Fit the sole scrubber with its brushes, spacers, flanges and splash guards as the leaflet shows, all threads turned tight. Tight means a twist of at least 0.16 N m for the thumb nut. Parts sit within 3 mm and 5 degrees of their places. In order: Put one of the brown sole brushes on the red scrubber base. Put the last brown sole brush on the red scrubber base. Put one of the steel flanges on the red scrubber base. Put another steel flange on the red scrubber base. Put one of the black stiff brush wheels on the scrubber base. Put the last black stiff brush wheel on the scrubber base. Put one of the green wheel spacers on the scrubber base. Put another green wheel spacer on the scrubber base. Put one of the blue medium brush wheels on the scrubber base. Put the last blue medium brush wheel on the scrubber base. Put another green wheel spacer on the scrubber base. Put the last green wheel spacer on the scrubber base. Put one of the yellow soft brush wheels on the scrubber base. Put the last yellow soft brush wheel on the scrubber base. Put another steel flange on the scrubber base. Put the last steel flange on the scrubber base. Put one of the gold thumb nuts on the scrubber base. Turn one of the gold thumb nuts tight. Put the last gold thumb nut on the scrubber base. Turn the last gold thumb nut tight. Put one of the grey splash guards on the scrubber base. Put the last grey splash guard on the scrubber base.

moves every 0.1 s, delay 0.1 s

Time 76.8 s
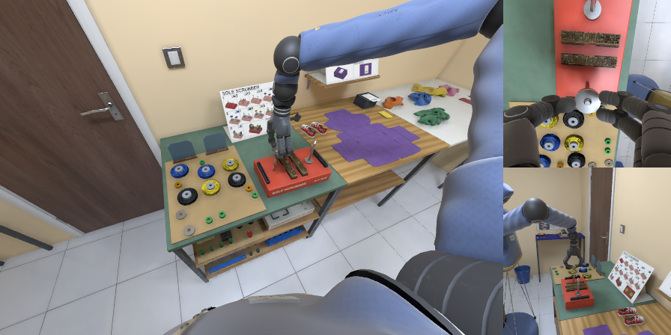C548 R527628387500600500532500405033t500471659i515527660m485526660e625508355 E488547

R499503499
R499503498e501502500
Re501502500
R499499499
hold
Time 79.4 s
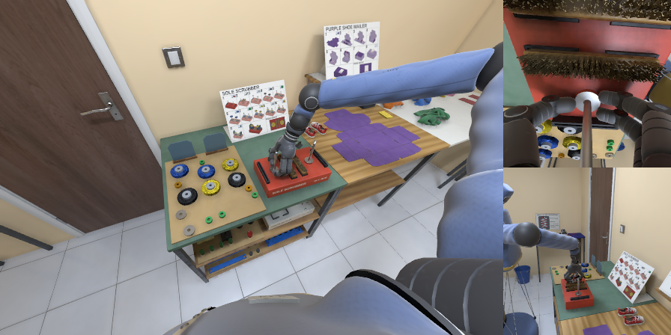C548 R527657387471595490532500405033t500471659i515526660m485526660e643534350 E488547

R498469498t500496500i500504500m500504500
R495465497t500492501i500509503m500510502e502485495
R486471498500501499500t500490508i500516516m500517515e494485502
R475482498500503498500t500478518i500521517m500518516e482489512
R465494497501507496500t500476515i500525513m500524513e469492521
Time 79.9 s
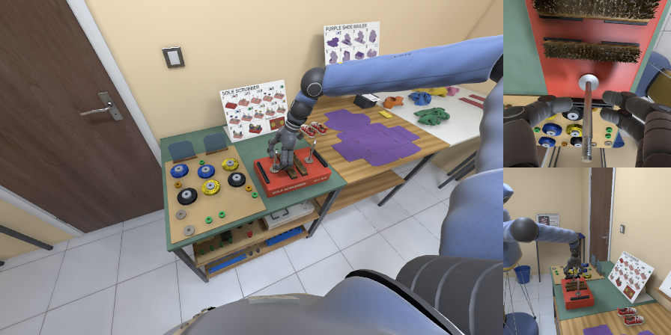C548 R525644387471595490531500405049t500464661i515536665m485536665e643528349 E488547

R460502496502511493500t500480509m500518505e460493527
R458506495502514492500e451493530
R459508495502516491500i500504500
R461510495501516490500t500498499
R462513495501516490500
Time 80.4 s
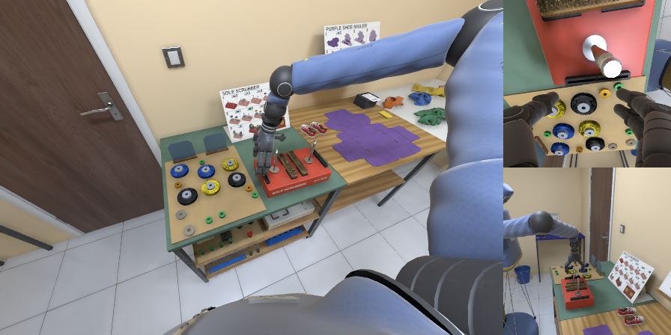C548 R506645386481598497511499401100t500438677i515560678m485561678e621523363 E488547

R462514496500516490500t500499500
R463517496500515491500e436504522
R466521496500512493500e444508518
R472524497500508495500e456514514
R483522498500504498500e474517509
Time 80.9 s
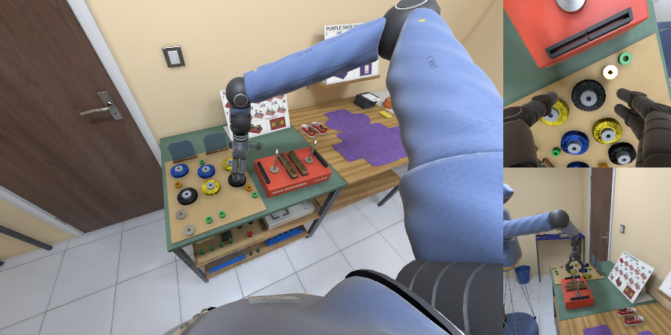C548 R488654384498600500484499401101t500437676i515561678m485561678e588523376 E488547

R493519498e490515505
R498510498
hold
hold
hold
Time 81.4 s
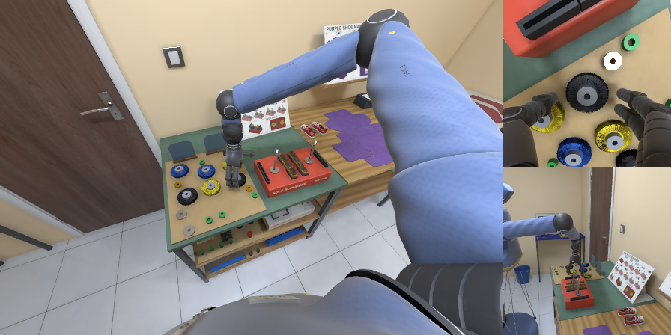C548 R483663384500600500480500402101t500437676i515561678m485561678e580529379 E488547

R500500500
R500502500
R499503500
R499504500
R499504499
R500504499
